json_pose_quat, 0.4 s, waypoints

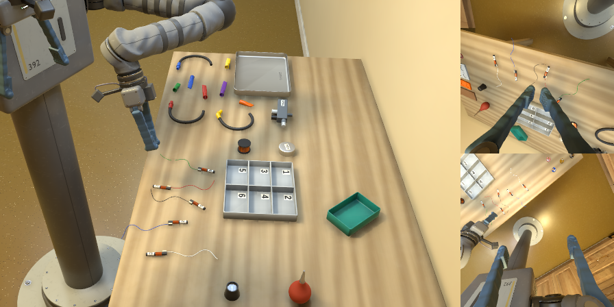R 330 -219 456, 0 0 -100, 1 -100 0, 124. L 396 20 152, 35 -11 -93, -46 84 -27, 12. Camera 1040 -730 944, -37 67 -64, 86 50 3
{"right": {"position": [0.330, -0.219, 0.456], "rotation": [0.002, -1.000, -0.005, 0.001], "gripper": 0.124}, "left": {"position": [0.396, 0.020, 0.152], "rotation": [0.156, -0.261, 0.947, -0.102], "gripper": 0.012}}

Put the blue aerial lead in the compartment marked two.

{"right": {"position": [0.331, -0.220, 0.457], "rotation": [0.001, -1.000, -0.005, 0.001]}, "left": {"position": [0.383, -0.126, 0.062], "rotation": [0.209, -0.347, 0.897, -0.175]}}
